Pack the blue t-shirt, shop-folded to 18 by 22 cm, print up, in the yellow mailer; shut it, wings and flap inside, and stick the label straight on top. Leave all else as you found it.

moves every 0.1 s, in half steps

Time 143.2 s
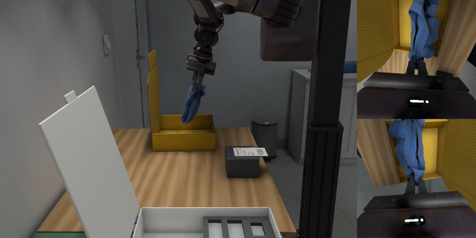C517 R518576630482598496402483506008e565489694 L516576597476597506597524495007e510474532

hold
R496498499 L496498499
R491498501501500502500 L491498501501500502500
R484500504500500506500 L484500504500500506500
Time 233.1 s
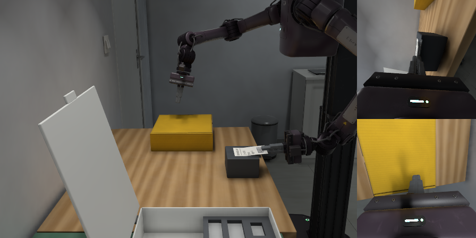C517 R497598638478595476402479507000e569522701 L571617534401510506510599499000e656541505

L500492500499500491500
L500490500499500491500
L500490500499500491500
L499490502500500492500
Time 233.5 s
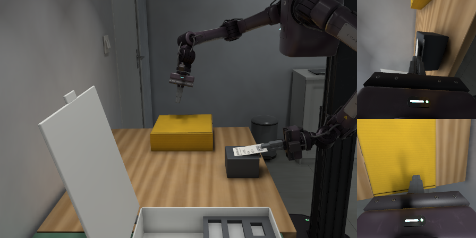C517 R497598638478595476402479507000e569522701 L571615534402517506517598498000e655536500

L499490502501500490500
L499490502499500489500
L499490502499500491500
L500490500500500492500e481484480
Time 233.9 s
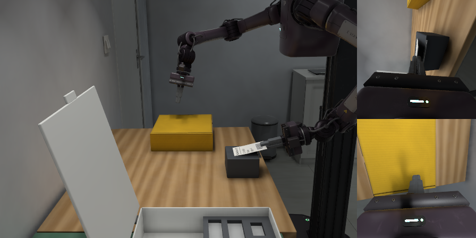C517 R497598638478595476402479507000e569522701 L570613535403525506525597498000e653532496

L500490500500500492500e477484478
L498492501499500491500e481484480
L498492501499500491500e481486480
L499490502499500491500e479484479
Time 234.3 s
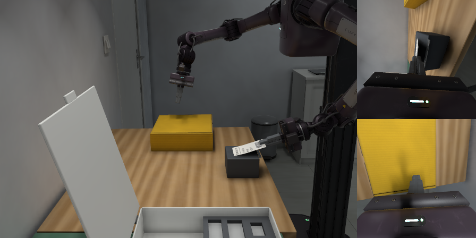C517 R497599638478595476402479507000e569522701 L569612534405532506532595498000e649528491

L499490502499500491500e479482481
L499490502500500492500e478484483
L499492502500500492500e478484483
L499492502499500491500e476486482
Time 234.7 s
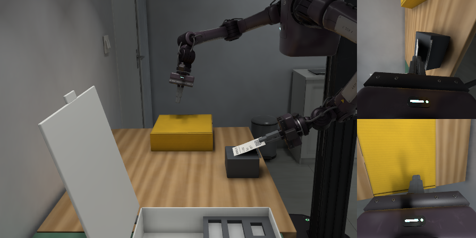C517 R497598638478595476402479507000e569522701 L569610535408538506538592498000e644525487

L498492501500500494500e476488484
L499494502500500494500e477490487
L501496502
hold
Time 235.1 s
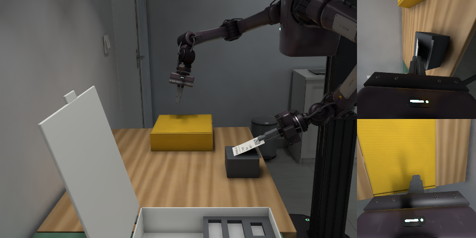C517 R497598638478595476402479507000e569522701 L568609535410543505543590497000e640523485

hold
L502490501
L500484500499500502500e483496493
L499476502501500504500e474496490
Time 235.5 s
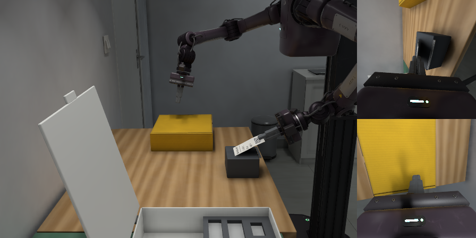C517 R497598638478595476402479507000e569522701 L568607535410542505542591497000e638522484

L497468503
L496464505501500504500
L496462507
L494462513499500504500
